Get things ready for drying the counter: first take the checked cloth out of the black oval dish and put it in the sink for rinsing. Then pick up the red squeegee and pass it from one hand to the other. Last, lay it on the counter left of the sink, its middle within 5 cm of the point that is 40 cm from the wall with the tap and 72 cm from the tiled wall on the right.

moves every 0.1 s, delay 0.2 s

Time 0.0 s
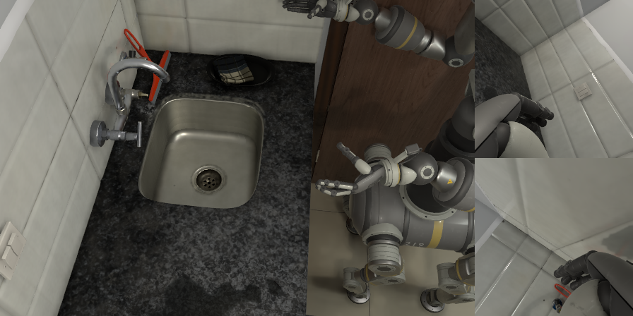C556 R546717524420485442441505580080t513490603i518589604m503590605r489590602l476588586e666751515 L554720394413485548550479584080t513510603i518411604m503411605r489410602l476412586e677744379

hold
R497501500501501498500t500503501i500497501m500496500r500496500l500497501 L497497500498502499500t500497501i500503501m500504500r500504500l500503501
R491503500503502494500t500507501i500493501m500493500r500493500l500495503 L491493501495505498500t500496501i500505501m500505500r500505500l500503502
R485504499506503490500t500510501i500490501m500490500r500490500l500493504e481502491 L484489501493508498500t500495501m500505500r500505500
R480506499508504487500t500511500i500490500m500490500r500490500e476500495 L480485502491510497500t500495500i500505500m500505500r500505500
R479507501509505485500t500510500i500490500m500489500r500490500l501494503e473499498 L478483503489511496500t500494501i500502500m500501500r500504500l500502501
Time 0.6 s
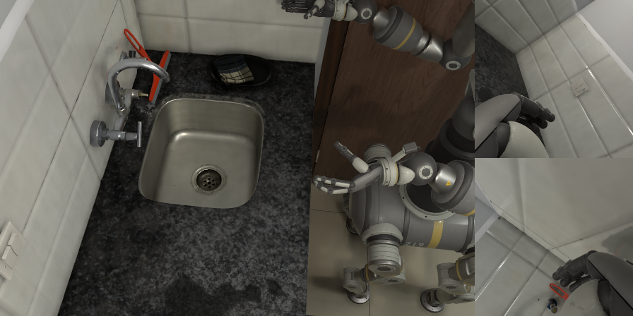C556 R542719524418494443443506582072t513497605i518581606m503583605r490583602l476583588e662751512 L550717394417490555555484582078t513506604i518416605m503415605r490415602l476415587e671742368

R479507501509505485500t500502500i500501500m500499500r500495500l501494502e473497502 L478483503489512496500t500481501i500509501m500505500l500504502
R479508501509505485500t500513500i500494500m500496500r500494500l500492502e473496506 L478483503489512496500t500498500i500501500m500501500l500502501
R479508502509505485500t500502500i500499500m500498500r500499500l500499500e473494510 L478482503489512497500t500489500i500507501m500504500l500502501
R479509503509505485500t500503500i500497500m500495500r500497500l499500499e473492514 L477483503489512496500t500508499i500497499m500499500
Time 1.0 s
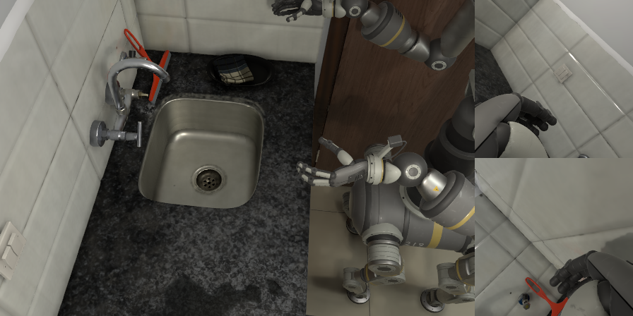C556 R533723524415520451451507587056t513506605i518575606m503575605r490573602l478572592e650750512 L541710396428505569568493573060t513494606i518423606m503420605r490419602l477418589e653729345

R479509503509505485500t500501500m500499500l499501499e473490516 L477483504489512496500m500499500
R480510503508505485500t501517498i500492500m500496500l499501499e473488517 L478482504489512496500m500499500
R480511505508505485500t500500499i500500499m500498500l499504499e472488513 L478482504489512496500
R480511506509505485500t500497500i500501500m500499500l499503498e471488505 L477483503488512497500t500502500
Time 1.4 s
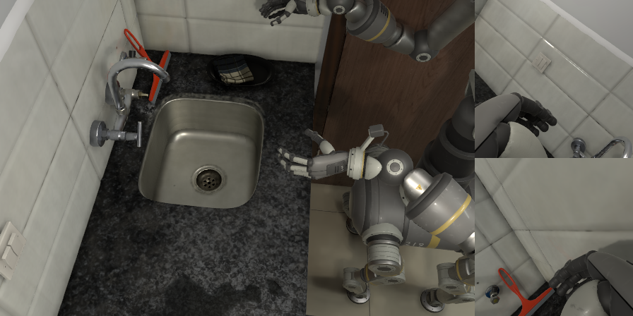C556 R524728526420545461459506591044t513514605i518570606m503571605r490570602l477569593e638746519 L531703398442521579580500559068t513500605i518420605m503419605r490419602l477419589e636707330

R480512505509505485500t499491501i500501500e471488500 L477483502488512497500
R481512505509505485500i500499500 L477482502489511496500e474472499
R481513505509504485500t500498500e471485502 L478481503489511496500e474484504
R481513506508504485500e472481508 L477482504489512496500
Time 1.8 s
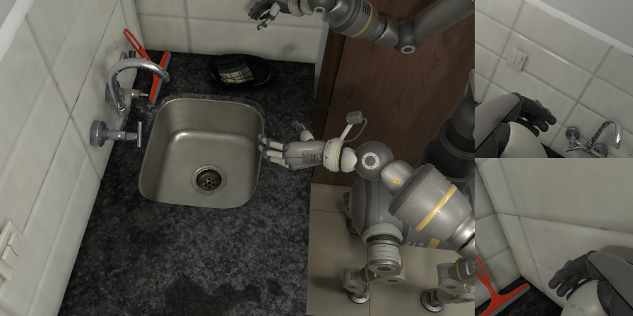C556 R515734529430567475468501595048t512509605i518570605m503570605r490570602l477570593e625740520 L521696400458538582590505544070t513502605i518420605m503419605r490419602l477419589e623689326

R481514508508505486500e472479506 L477481505489512497500
R482514509509505486500e473480499 L477481506489512497500
R483514507508505486500e473481495 L478482506489513496500
R485512506507504488500e476481495 L478483505489512496500
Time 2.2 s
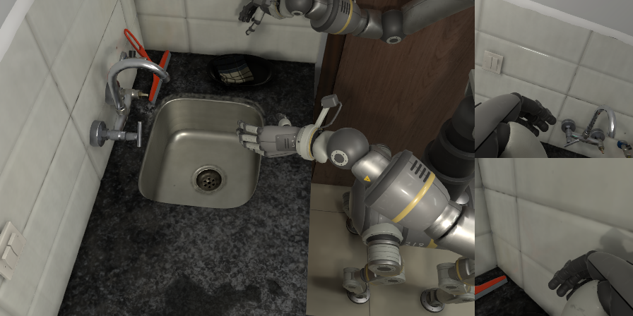C556 R508741533446583489474496596048t512509605i518569605m503570605r490570602l477569593e613732522 L512689402475553581596506527070t513502605i518420605m503419605r490419602l477419589e610686331

R488510505505503491500e482483498 L479483505490511497500
R493506504503502495500e489489500 L483485505491510498500
L487489504493508498500
R500500500501500499500 L492493502495505499500
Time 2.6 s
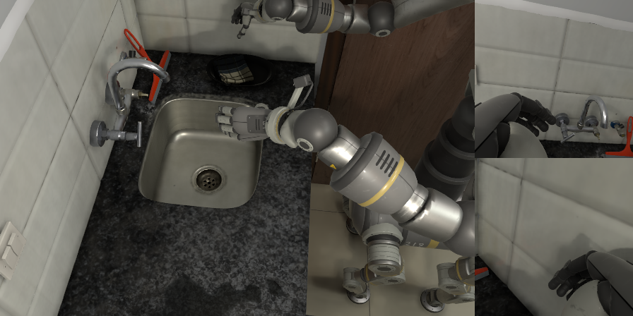C556 R503745536458591498478491597048t512509605i518569605m503570605r490570602l477569593e604725521 L503682404491566575600503509070t513502605i518420605m503419605r490419602l477419589e596684340

hold
hold
hold
L499500500
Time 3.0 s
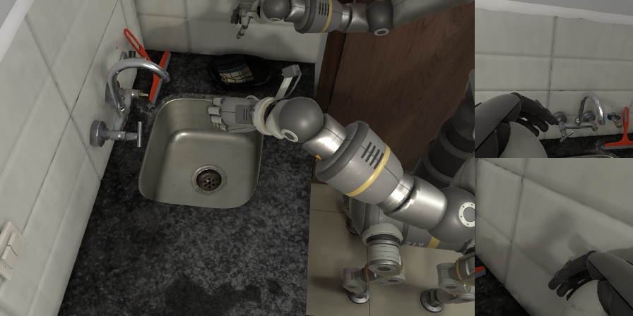C556 R503745536459591499478491597048t512509605i518569605m503570605r490570602l477569593e604725521 L502681404495569572600503504070t513502605i518420605m503419605r490419602l477419589e593683343

R500503500 L499503500
R500509500e500512494 L499509500500500499500e497513502
R500517500e499523490 L499516500e495524503
R500524500499500499500e499530490 L497523501e494531502
